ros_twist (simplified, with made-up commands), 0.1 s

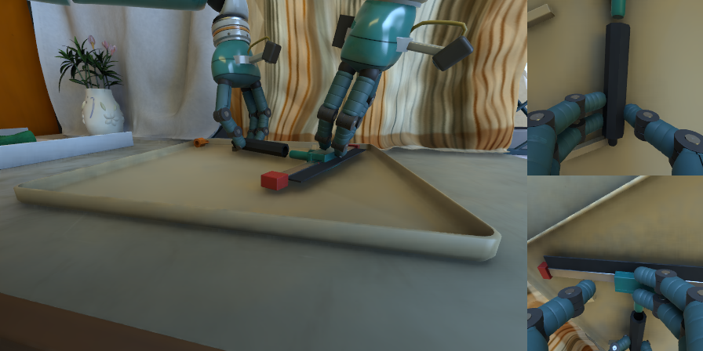R 491 -108 44, 36 12 -93, -76 61 -21, 35, tips 0 -27 146, 12 26 147, -12 24 146. L 569 29 32, -11 -13 -99, -78 62 0, 15, tips 0 16 145, 12 -16 146, -12 -17 147. Base. Head 0 16. Camera 177 0 81, 96 0 -28, 0 -100 0

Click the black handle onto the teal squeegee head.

right_twist: {linear: {x: -0.005, y: -0.005, z: 0.000}, angular: {x: 0.00, y: 0.00, z: 0.00}}
right_gripper: {position: 0.039}
right_thumb: {thumb_x: 0.000, thumb_y: 0.000, thumb_z: 0.000}
right_index: {index_x: 0.000, index_y: 0.000, index_z: 0.000}
right_middle: {middle_x: 0.000, middle_y: 0.000, middle_z: 0.000}
left_twist: {linear: {x: -0.002, y: -0.001, z: -0.013}, angular: {x: 0.00, y: 0.00, z: 0.00}}
left_gripper: {position: 0.000}
left_thumb: {thumb_x: 0.000, thumb_y: 0.000, thumb_z: 0.000}
left_index: {index_x: 0.000, index_y: 0.000, index_z: 0.000}
left_middle: {middle_x: 0.000, middle_y: 0.000, middle_z: 0.000}
cmd_vel: {linear: {x: 0.000, y: 0.000}, angular: {z: 0.00}}
head: {pan: 0.00, tilt: 0.00}
